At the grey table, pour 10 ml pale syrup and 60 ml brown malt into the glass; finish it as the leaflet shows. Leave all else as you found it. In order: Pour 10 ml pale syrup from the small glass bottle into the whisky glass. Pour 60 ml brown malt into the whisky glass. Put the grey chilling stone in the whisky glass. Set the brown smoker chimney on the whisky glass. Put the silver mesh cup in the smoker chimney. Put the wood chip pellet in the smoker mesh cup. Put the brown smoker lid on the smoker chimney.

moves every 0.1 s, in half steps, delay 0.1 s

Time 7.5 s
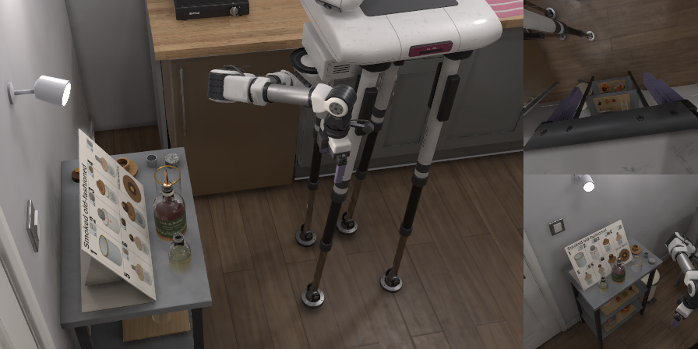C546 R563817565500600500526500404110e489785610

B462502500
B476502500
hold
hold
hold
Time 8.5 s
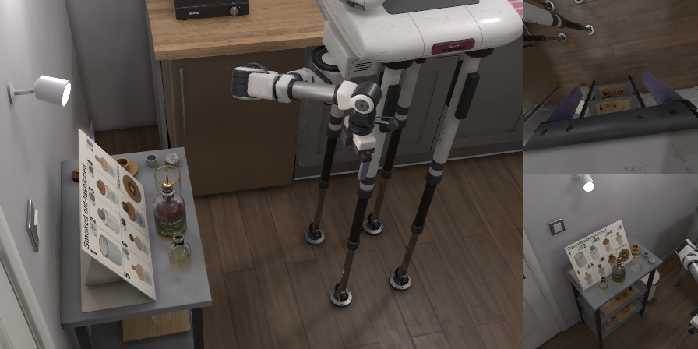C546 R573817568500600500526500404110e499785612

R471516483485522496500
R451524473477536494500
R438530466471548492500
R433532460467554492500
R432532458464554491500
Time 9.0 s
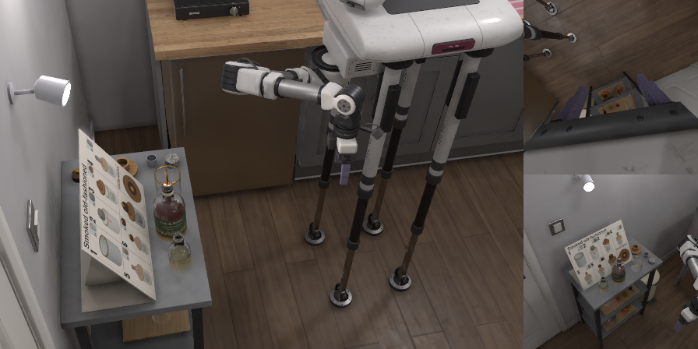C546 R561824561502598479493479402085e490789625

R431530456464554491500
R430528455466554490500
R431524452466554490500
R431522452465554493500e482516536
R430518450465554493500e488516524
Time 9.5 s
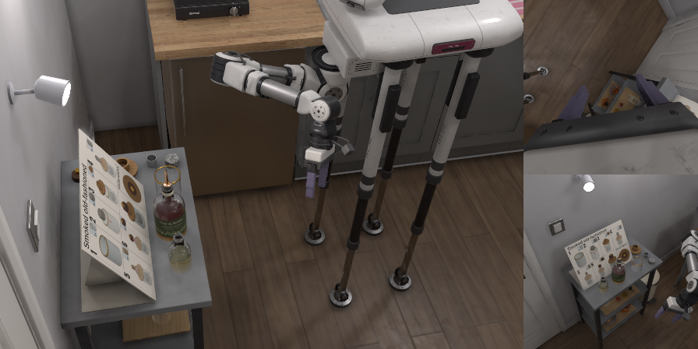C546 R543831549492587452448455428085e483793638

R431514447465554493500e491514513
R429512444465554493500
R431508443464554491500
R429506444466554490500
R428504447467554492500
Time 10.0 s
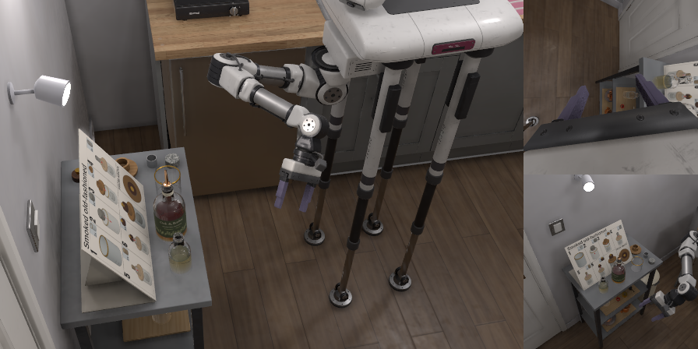C546 R525833535470571436420445476085e481796638

R427504449465554493500
R426502452465556493500
R424504456465556493500
R422506461465554493500
R420508466467554492500
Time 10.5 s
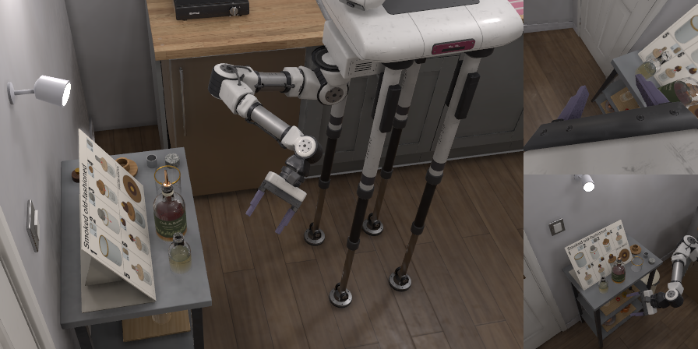C546 R503835522441553439419454537085e483802630

R419508469467556492500
R419510472465556493500
R419514476465556493500e515520459
R418518483467554492500e521490462
R419518485467554492500e527478460
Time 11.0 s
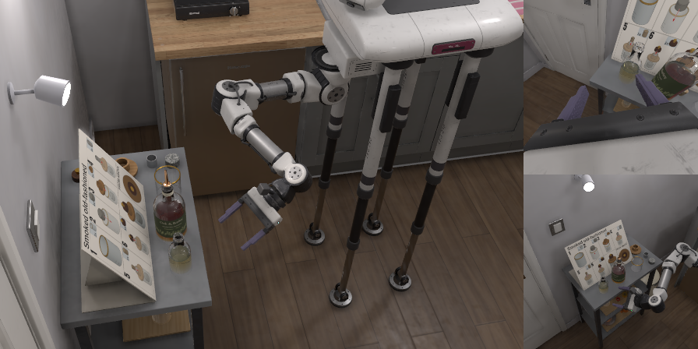C546 R482838516419543459446477581085e486807620

R419520490467554492500e528482459
R424520491467552492500e526500458
R439520495475540495500e520506465
R458516497484528495500e517498476
R479510497492514497500e512492485
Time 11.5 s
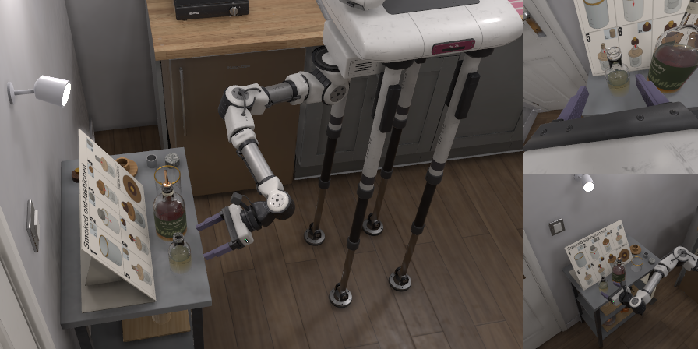C546 R467843515411541479477499597085e492805611

Re504496496
hold
hold
R484512504
R465526506
R452538506
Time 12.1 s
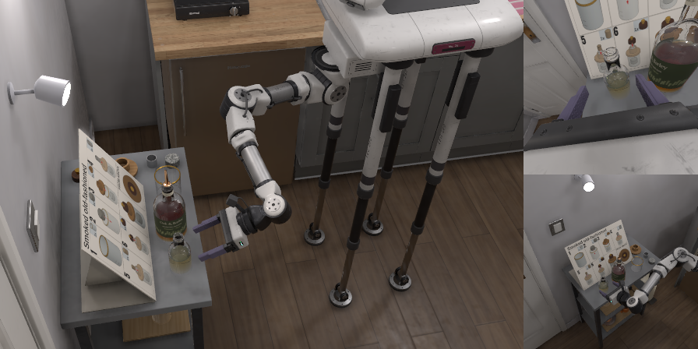C546 R464844515411540481479500598085e491806612

R450542498
R450542494
R455538491
R465530493
R478520496
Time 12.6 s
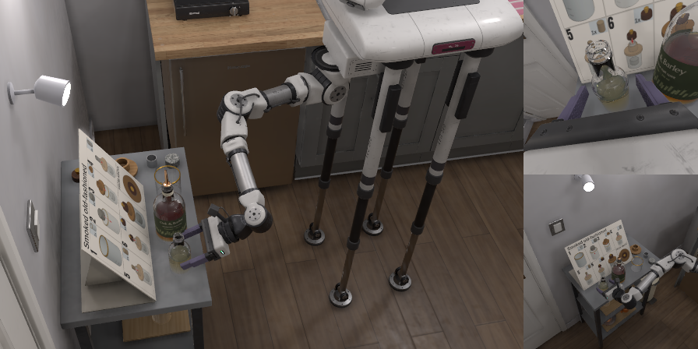C546 R452854514411540481479500598085e490812612

R490510498
R496504500
hold
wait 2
R500498500500500500460
R500498500500500500460
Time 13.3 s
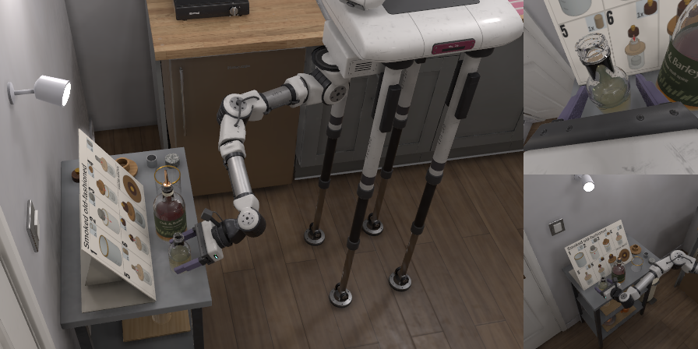C546 R450856514411540481479500598085e490813612

R500500500500500500460
R500500500500500500460
R500500500500500500460
R500500500500500500490
R500500500500500500490
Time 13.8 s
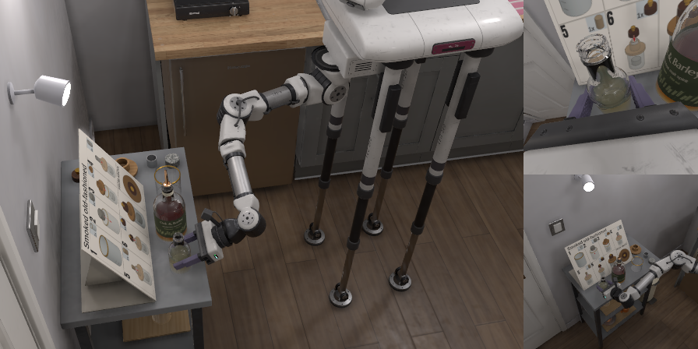C546 R450856514411540481479500598059e490813612

R500500500500500500490
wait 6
R505492502502500499500
R512480505504500498500
R533464521511498495500
R558456540520494490500
R572454562526492489500
R569458579528494488500
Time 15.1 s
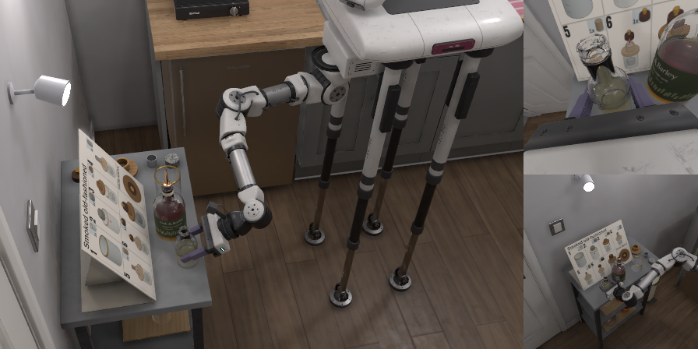C546 R458850519413547482476492597059e488805617

R560464593529494487500
R550468600529494486500
R536470607529494487500e484454571
R525474611529494487500e486454579
R511480615529494487500
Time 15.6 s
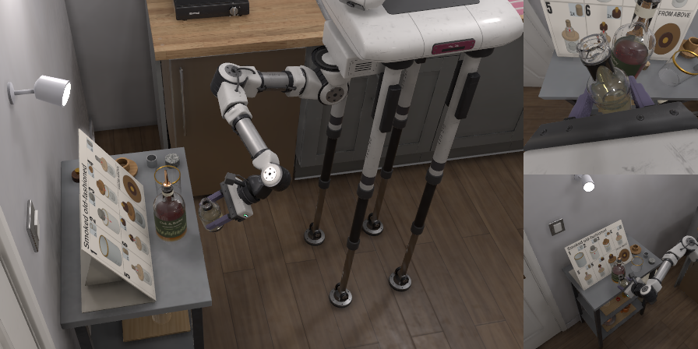C546 R471842544420559490468471590059e484793634

R497484618530494485500
R481488617530494485500
R469492612529494486500
R456496607529492487500
R447500603529492487500
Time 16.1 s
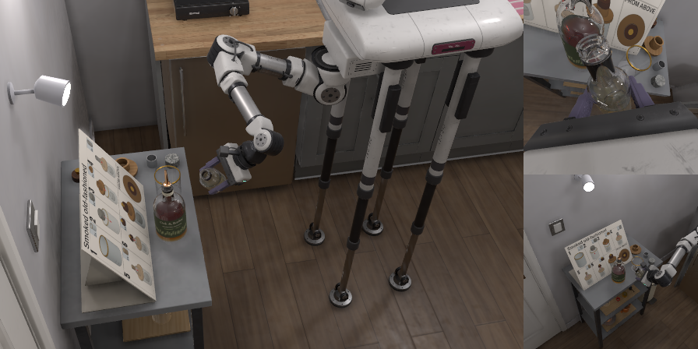C546 R468839573428570502458455578059e481788659

R435504598529494487500
R429508590529494487500
R423512579529494486500
R424516567525494487500
R434518551521496492500
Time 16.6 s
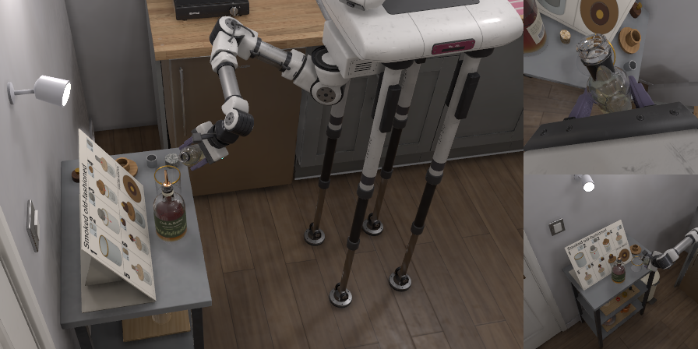C546 R450841596437576516447442562059e482787676

R449518537515496495500
R471518522513498495500
R488520513513500495500
R500518504513500495500
R503512505516500496500
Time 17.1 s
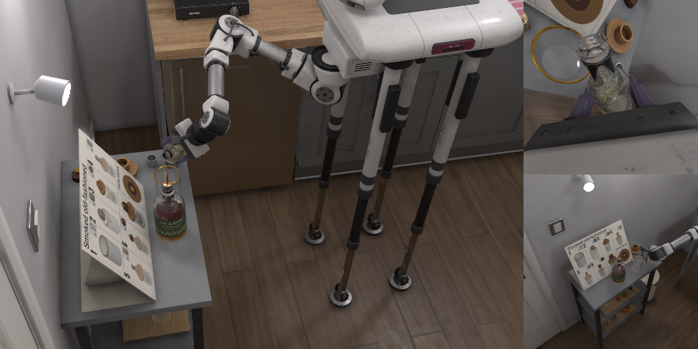C546 R441847603441576526442437552059e482789676

R503504505516500496500
R502496504515500495500
R502494504513500495500
R502494504510500497500
hold
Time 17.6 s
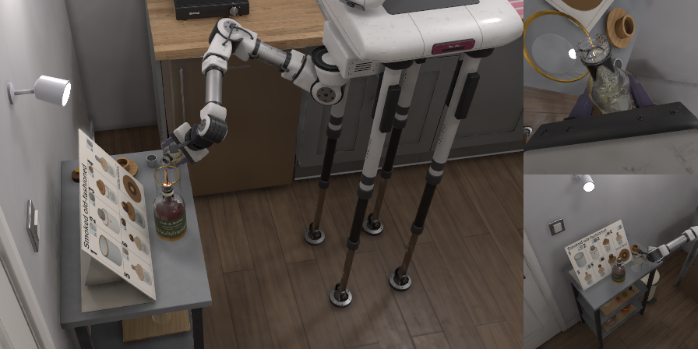C546 R441848604443575535440434544059e482788672

hold
hold
hold
hold
hold
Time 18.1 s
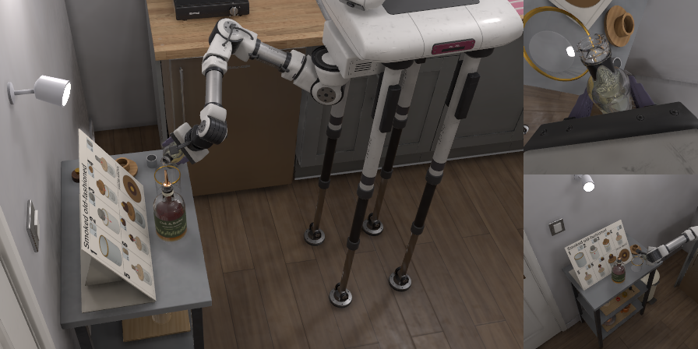C546 R441847604444574536440433544059e482788672

hold
hold
hold
hold
R505498502510500497500
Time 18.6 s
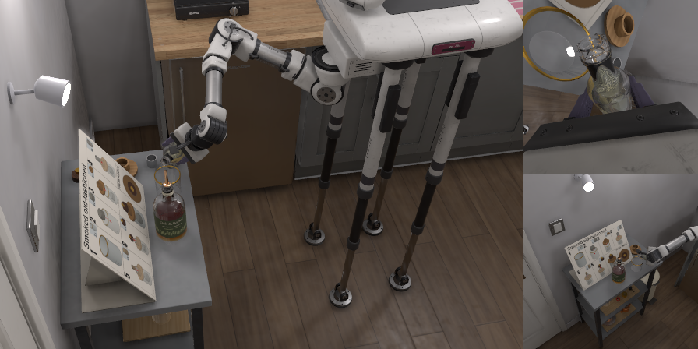C546 R441847604444574536440433544059e482788672

R508498503515500495500
R510496502518500495500
R507492501516500496500
R504490503512500496500
R501492502507500496500
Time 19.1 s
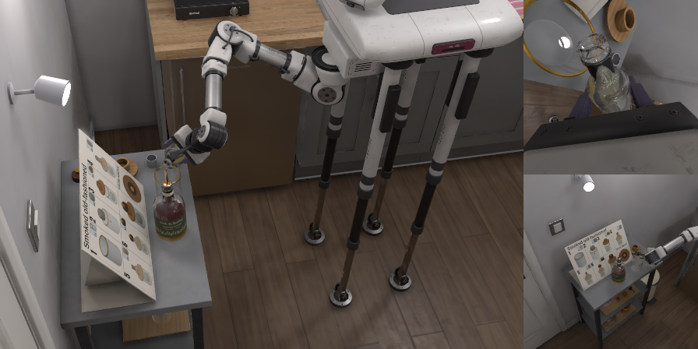C546 R443847605446572545438431536059e482787666

hold
hold
hold
hold
hold
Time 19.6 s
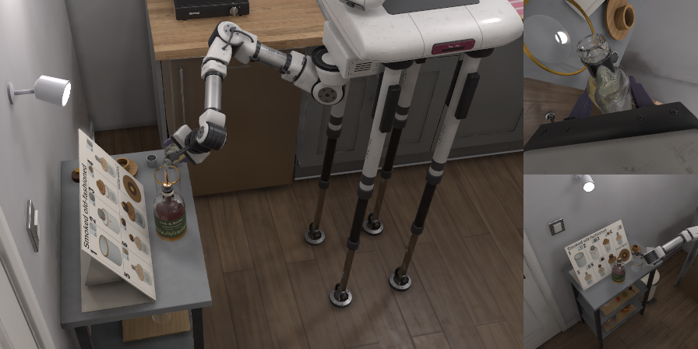C546 R443846605447571546437431534059e482787666

hold
hold
hold
hold
R502496499504500500500
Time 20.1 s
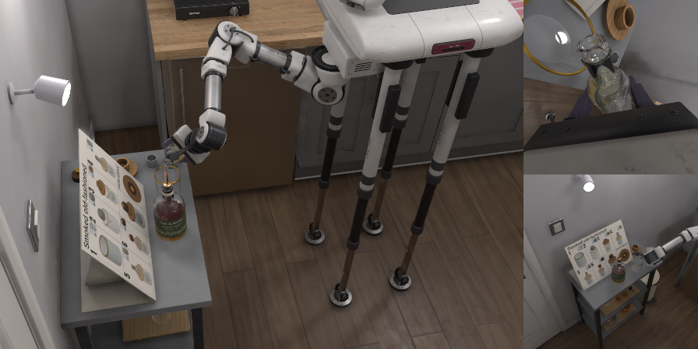C546 R443846605447571546437431534059e482787666

hold
R500496500
hold
hold
hold
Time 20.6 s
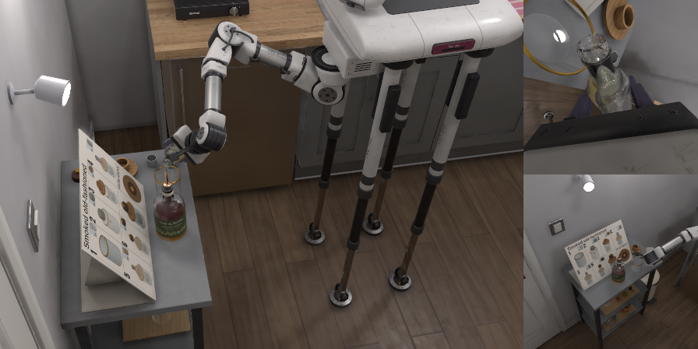C546 R443846605447571547437430533059e482786665

R502498499
hold
hold
hold
hold
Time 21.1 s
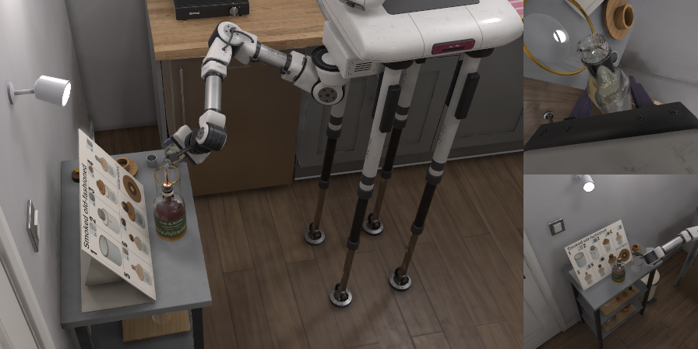C546 R443846605447571547437430533059e482786665

hold
hold
hold
hold
hold
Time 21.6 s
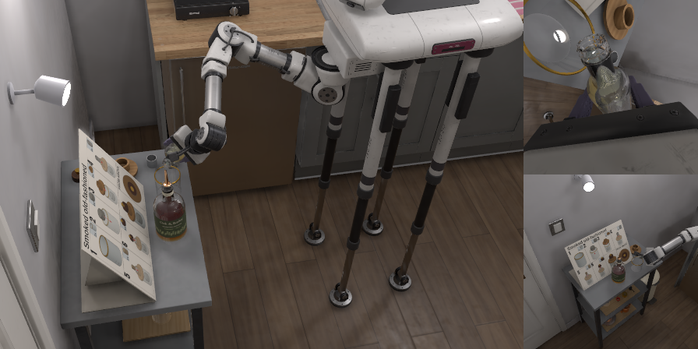C546 R443846605447571547437430533059e482786665

hold
R500496500502500499500
R501496502504500498500
hold
R502496499
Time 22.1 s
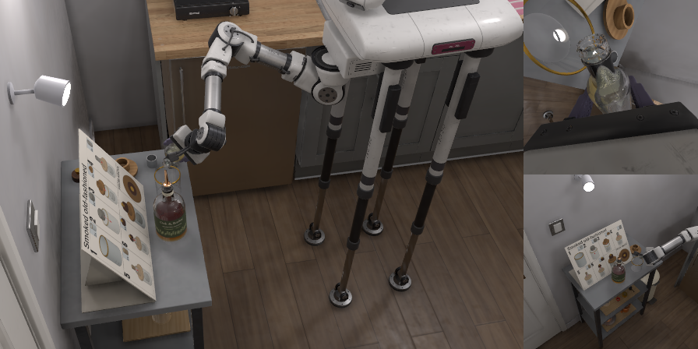C546 R443846605448570548436430532059e482786665

hold
hold
hold
hold
hold
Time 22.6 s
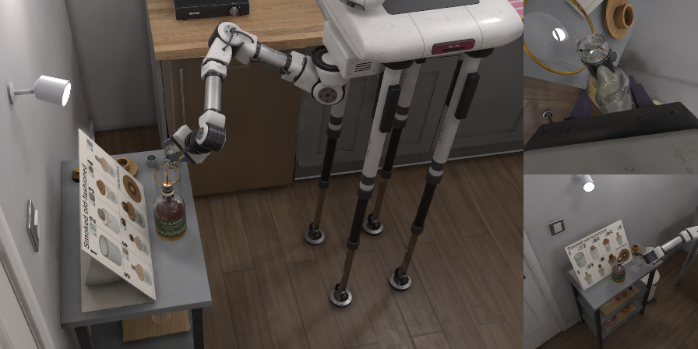C546 R443846605448570548436430532059e482786665

hold
hold
hold
hold
hold
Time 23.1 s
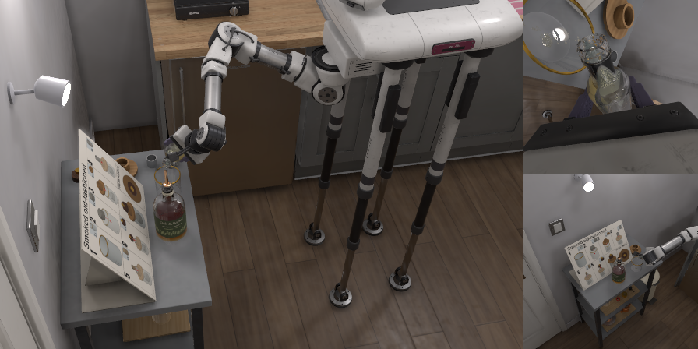C546 R443846605448570548436430532059e482786665

hold
hold
hold
hold
R500498500502500499500
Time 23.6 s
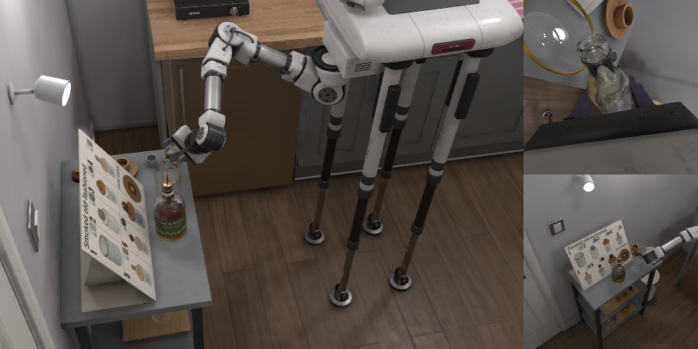C546 R443846605448570548436430532059e482786665

R500496500504500500500
hold
hold
R501498502
hold
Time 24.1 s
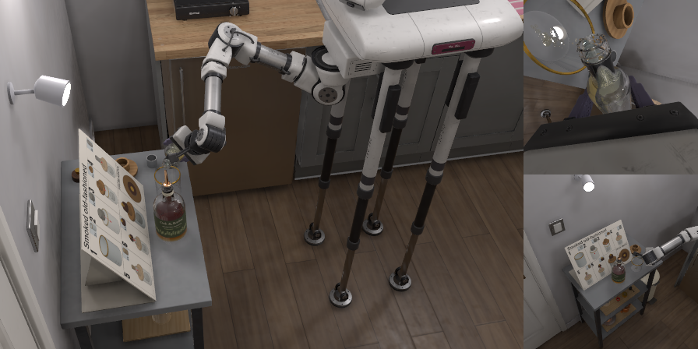C546 R443845605448570549436430531059e482786664

hold
hold
hold
hold
hold
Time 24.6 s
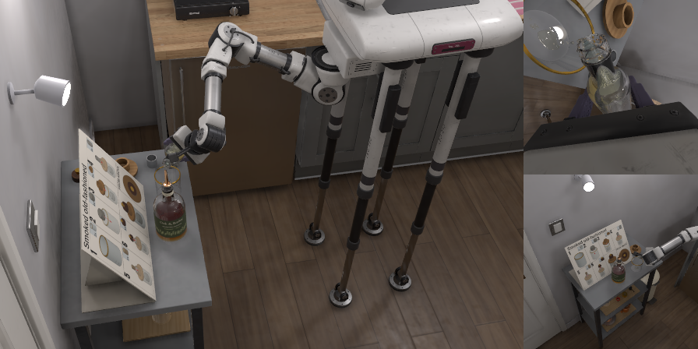C546 R443845605448570549436430531059e482786664

hold
hold
hold
hold
hold
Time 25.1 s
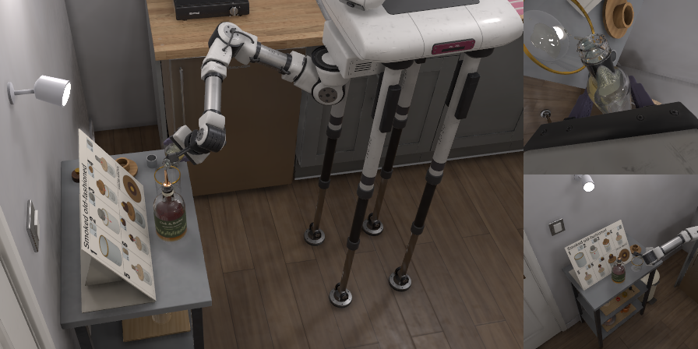C546 R443845605448570549436430531059e482786664

hold
hold
hold
hold
hold
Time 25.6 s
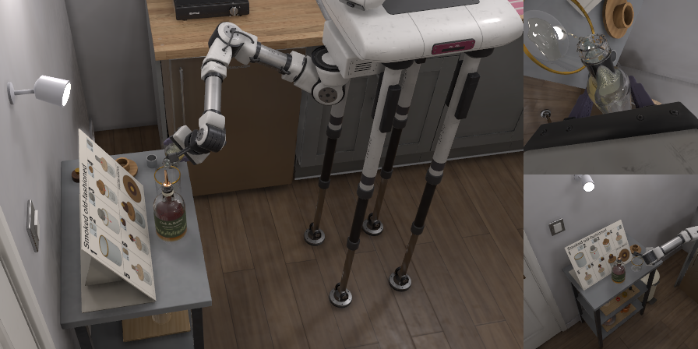C546 R443845605448570549436430531059e482786664

hold
hold
hold
hold
hold
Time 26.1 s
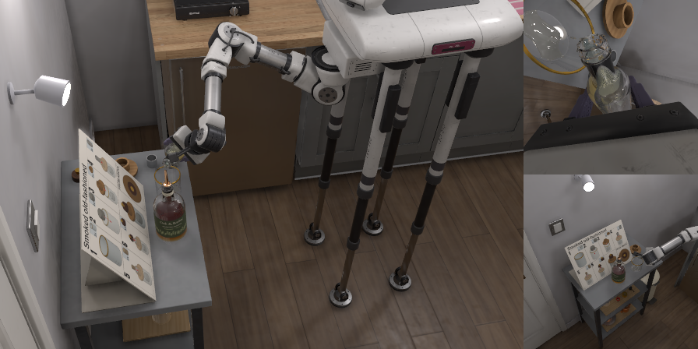C546 R443845605448570549436430531059e482786664

hold
hold
hold
hold
hold
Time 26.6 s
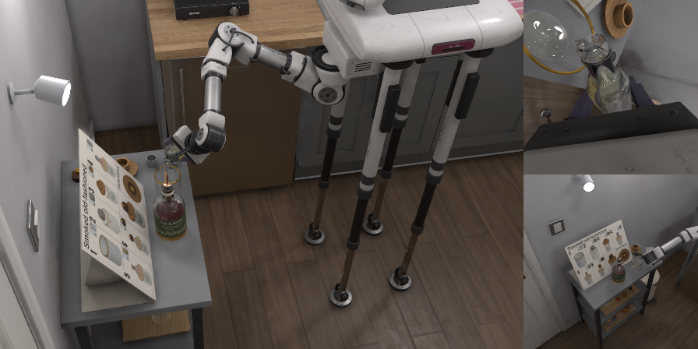C546 R443845605448570549436430531059e482786664

hold
hold
hold
hold
hold
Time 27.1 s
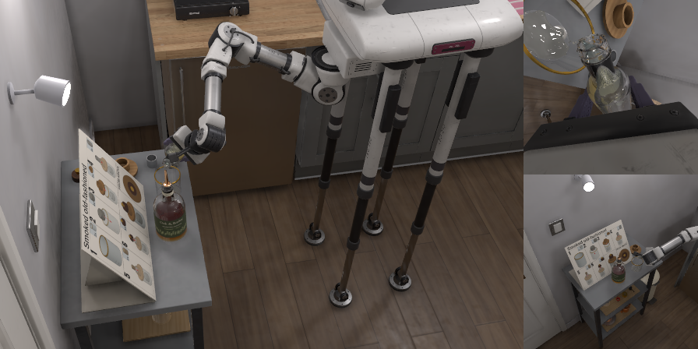C546 R443845605448570549436430531059e482786664

hold
hold
hold
hold
R500498500498500501500
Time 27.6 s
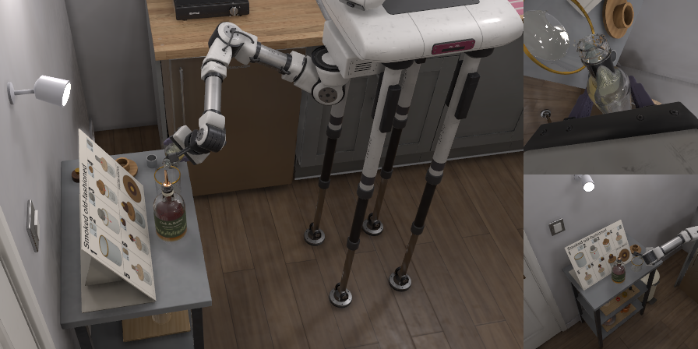C546 R443845605448570549436430531059e482786664

R501506497490500503500
R500514496479500506500
R499516494469500509500
R498512492465500511500
R497502490465500511500
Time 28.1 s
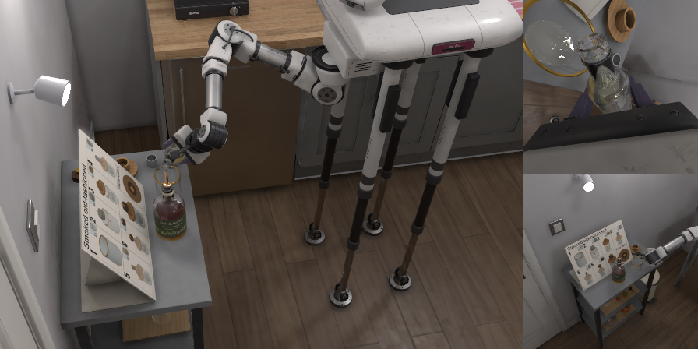C546 R443848604444574537439433543059e482788672

R498490487467500510500e501512547
R503474487475500508500
R510462484485500505500
R537464470487502506500
R562472453484504508500
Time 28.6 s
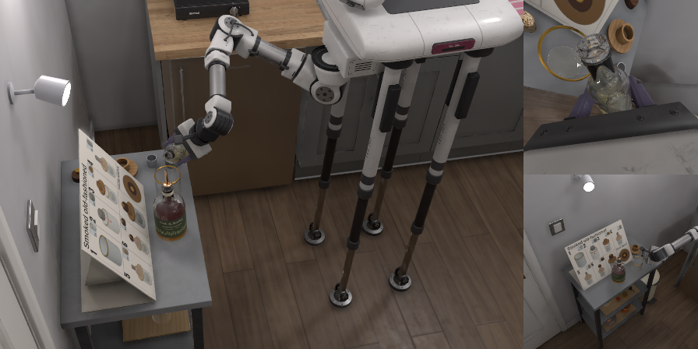C546 R444843601439576520444440557059e482788678

R577480439479506511500
R578482427475506513500
R573486418473506514500
R567490410472506512500
R558494406472508512500
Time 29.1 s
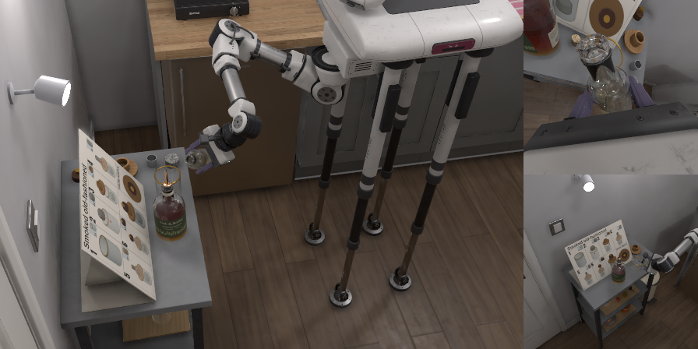C546 R462839583432572508453448572059e482786663

R549498401473508514500
R537502396473506514500
R526506391473506514500
R511510389472506512500
R501514390472506512500
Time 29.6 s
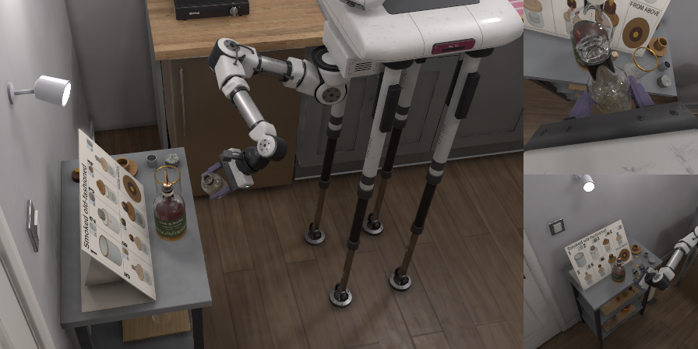C546 R472840556424565496464463586059e483790639

R488518392471506513500
R476522395471506514500
R460524399473506514500
R450528406473506514500
R437530415473506514500
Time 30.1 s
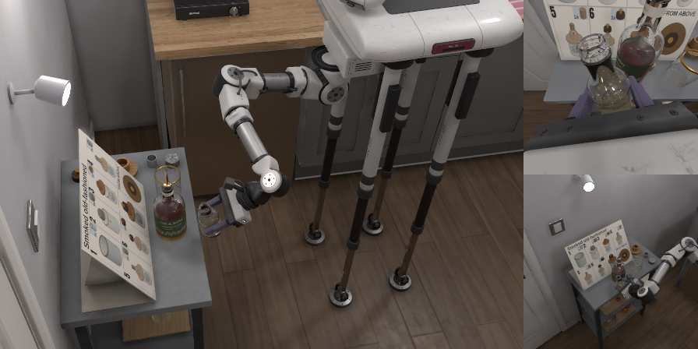C546 R466845529417553487473481594059e488800620

R431534425473506514500
R431536443475506513500
R440536461480504510500
R461528481487502506500
R484518495
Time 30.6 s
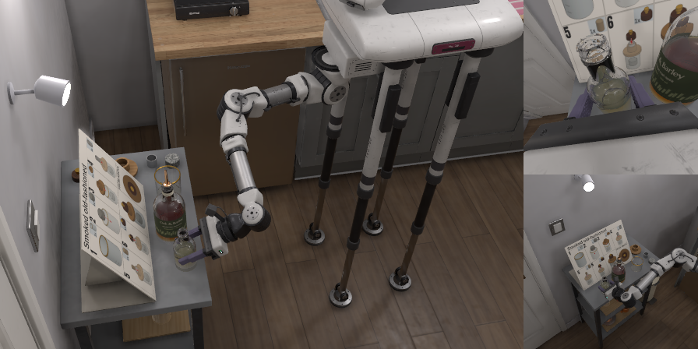C546 R451855514411541481479499598059e490811612

R496508502
hold
hold
hold
hold
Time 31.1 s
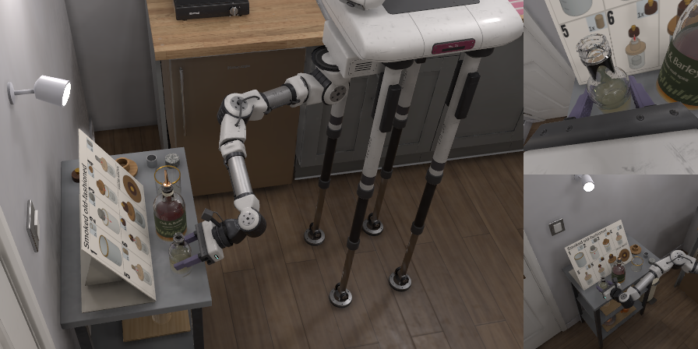C546 R450856514411541481479500598059e490812612

hold
hold
hold
R498500501500500500540
R498500501500500500540
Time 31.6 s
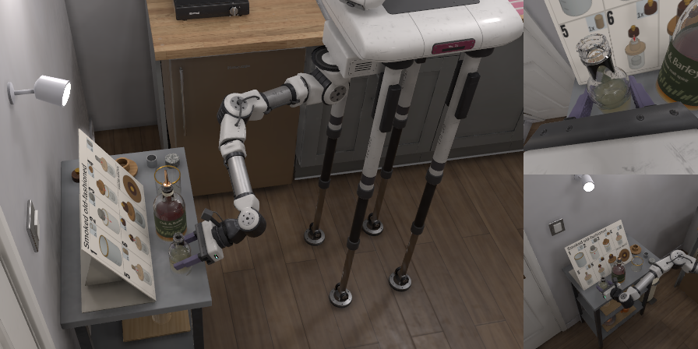C546 R450856514411541481479500598059e490812612

R500500500500500500540
R500500500500500500540
R500500500500500500540
R500500500500500500540
hold
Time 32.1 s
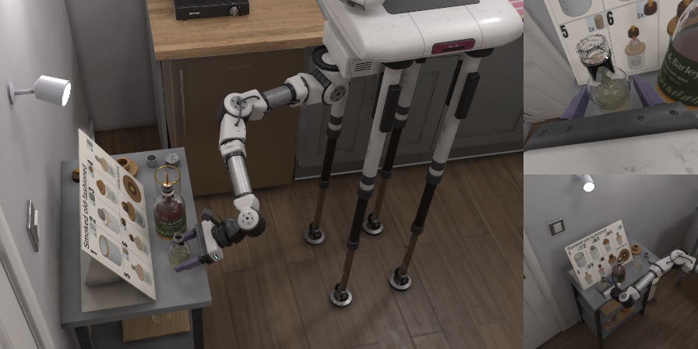C546 R450856514411541481479500598091e490812612

hold
hold
hold
hold
hold
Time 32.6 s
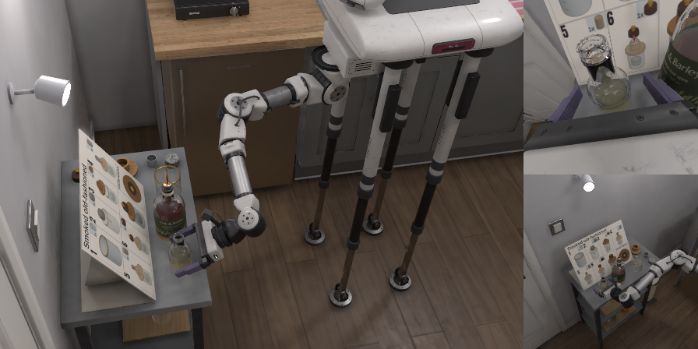C546 R450856514411541481479500598109e490812612

R513490503
R526478507
R548458516
R560446526
R565438544501500497500
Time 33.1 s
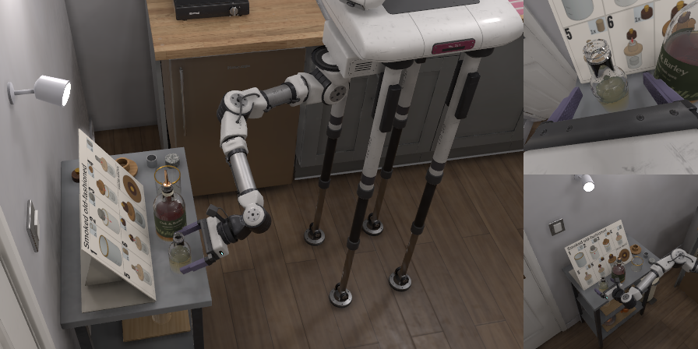C546 R457851516411540480479500598109e490807614

R555440564502500495500
R529446584501500493500
R503458595501502493500
R474470598502502495500
R456482591502500495500
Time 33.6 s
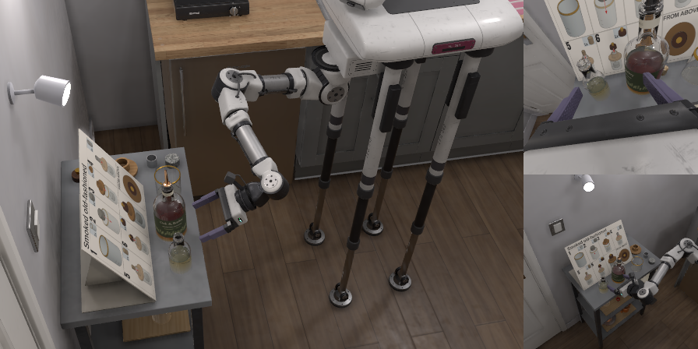C546 R465838535413545481479501598109e483797632

R453492571
R462502544501502497500
R479504520
hold
hold
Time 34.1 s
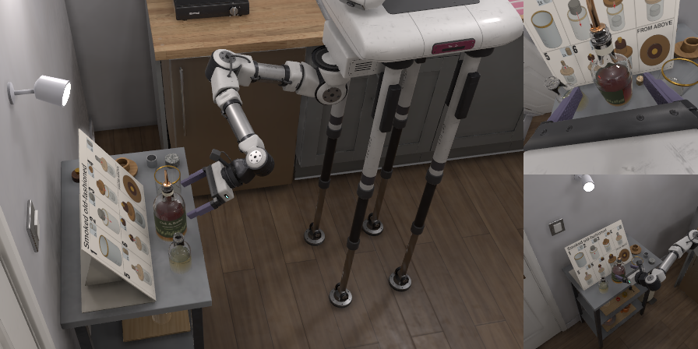C546 R456836548414547481479500598109e480796644

hold
R485514496
R470526495
R461538493
R458540492
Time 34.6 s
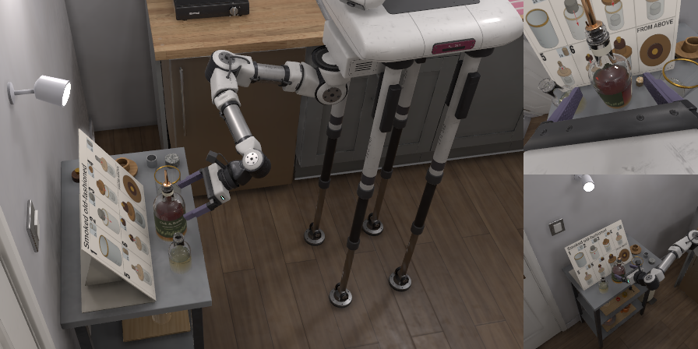C546 R451841547414547482479500598109e479799644

R460540491e496518497
R462536492
R471526492
R480518496
R490510498
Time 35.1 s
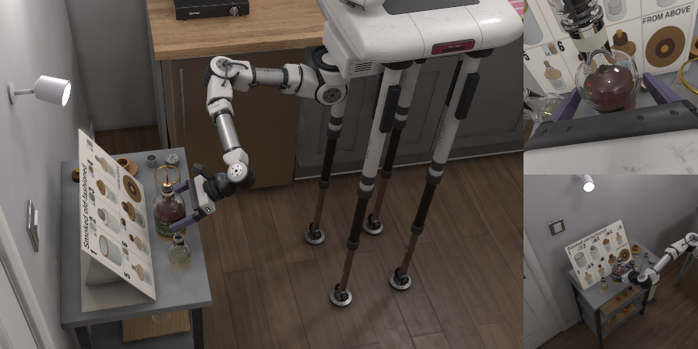C546 R443849545414547482479500598109e478803643

hold
hold
hold
R500500500500500500460
R500500500500500500460
